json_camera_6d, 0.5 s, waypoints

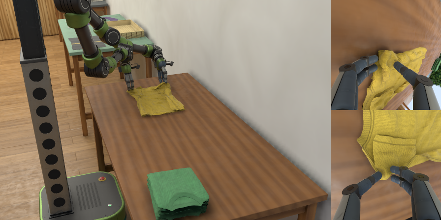R -213 -134 2244, 18 97 19, 29 13 -95, 18, tips 0 -17 144, 12 18 145, -12 18 145. L -3 -171 2294, 21 96 -18, 23 -23 -95, 34, tips 0 26 146, 12 -26 147, -12 -26 147. Base. Camera 876, -3 -90 -43
{"right": {"position": [-0.213, -0.134, 2.244], "rotation": [0.941, -0.220, 0.256, 0.288, 0.130, -0.949], "gripper": 0.018, "thumb": [0.000, -0.017, 0.144], "index": [0.012, 0.018, 0.145], "middle": [-0.012, 0.018, 0.145]}, "left": {"position": [-0.003, -0.171, 2.294], "rotation": [0.951, -0.158, 0.267, 0.228, -0.229, -0.946], "gripper": 0.034, "thumb": [0.000, 0.026, 0.146], "index": [0.012, -0.026, 0.147], "middle": [-0.012, -0.026, 0.147]}, "base": [0.000, 0.000, 0.000]}

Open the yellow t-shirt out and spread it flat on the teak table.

{"right": {"position": [-0.218, -0.221, 2.179], "rotation": [0.947, -0.220, 0.234, 0.307, 0.402, -0.863], "gripper": 0.034, "thumb": [0.000, -0.026, 0.146], "index": [0.012, 0.025, 0.147], "middle": [-0.012, 0.025, 0.147]}, "left": {"position": [-0.014, -0.262, 2.251], "rotation": [0.951, -0.156, 0.266, 0.295, 0.203, -0.934], "gripper": 0.034, "thumb": [0.000, 0.027, 0.145], "index": [0.012, -0.025, 0.147], "middle": [-0.012, -0.026, 0.147]}, "base": [0.000, 0.000, 0.000]}
